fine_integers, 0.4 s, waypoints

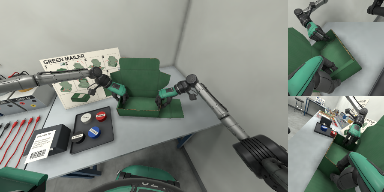R 473 -33 36, -18 19 -96, -3 98 20, 0, tips 19 39 123, 22 51 126, 5 48 123, -10 40 59, -19 32 66. L 478 209 41, 1 4 -100, -7 100 4, 3, tips 13 -37 124, 23 -55 125, 1 -56 123, -10 -44 55, -22 -42 51. Base. Head 8 42. Camera 128 10 509, 66 10 -75, 14 -99 -2
47335,-3255,3622,664,-29444,-2939,0,1918,3903,12273,2243,5136,12602,486,4788,12311,-985,4000,5941,-1946,3175,6584,47775,20882,4062,-1126,31290,582,313,1303,-3730,12398,2275,-5533,12453,74,-5554,12314,-982,-4356,5501,-2184,-4189,5146,0,0,0,1401,7341

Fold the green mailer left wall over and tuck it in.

46126,-395,2822,734,-29294,-2912,0,2030,7140,10509,1723,2982,11579,474,3478,11430,-1005,4006,6024,-1746,3175,7084,46511,24138,3462,-989,31475,693,0,1987,-7537,10317,2007,-3920,11721,464,-4142,11565,-1019,-4250,5692,-2200,-4190,5159,-17,-2,-2,1398,7340
